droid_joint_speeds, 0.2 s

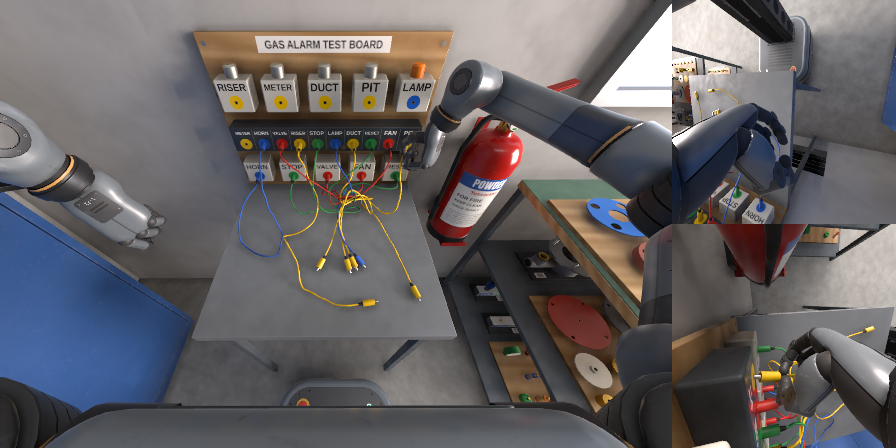R joints 76 64 -69 70 -71 77 -27, 667 -180 929, 49 67 -56, -47 -34 -81, 0, tips 16 36 107, 24 51 109, 6 44 69, -13 41 61. L joints 82 127 -82 125 -66 70 56, 408 372 955, 62 30 -73, 44 63 64, 6, tips 18 -30 108, 25 -62 109, 6 -44 75, -13 -40 67. Torso joints 530. Base. Head 0 50. Camera 127 0 1281, 65 0 -76, 0 -100 0

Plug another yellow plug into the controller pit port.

[-0.03, 0.11, 0.03, 0.13, -0.05, -0.13, 0.08, 1.00, 0.000, 0.000, 0.000, 0.000, 0.000, 0.000, 0.000, 0.000, 0.000, 0.000, 0.000, 0.000, 0.00, -0.01, 0.00, 0.00, 0.00, 0.00, 0.01, 0.93, 0.000, 0.000, 0.000, 0.000, 0.000, 0.000, 0.000, 0.000, 0.000, 0.000, 0.000, 0.000, 0.000, 0.000, 0.000, 0.00, 0.00, 0.00]
